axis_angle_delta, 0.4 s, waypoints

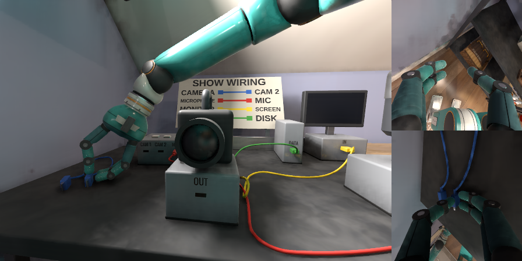R 582 36 807, 1 55 -83, 2 -83 -55, 7, tips 0 -12 145, 12 11 147, -12 11 147. L 237 236 547, 68 -18 -72, 23 -87 44, 40, tips 0 29 145, 12 -28 146, -12 -28 146. Base. Camera 177 -32 934, 93 -35 -12, -35 -94 0

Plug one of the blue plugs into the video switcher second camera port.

right position: 0.0 0.3 -0.5; rotation: -1.00 0.02 -0.01 0.8; gripper: 1.0; thumb: 0.0 -0.2 0.0; index: 0.0 0.2 0.0; middle: 0.0 0.2 0.0
left position: 0.0 0.0 0.0; gripper: 4.0; thumb: 0.0 0.0 -0.1; index: 0.0 0.0 0.0; middle: 0.0 0.0 0.0
base: 0.0 0.0 0.0
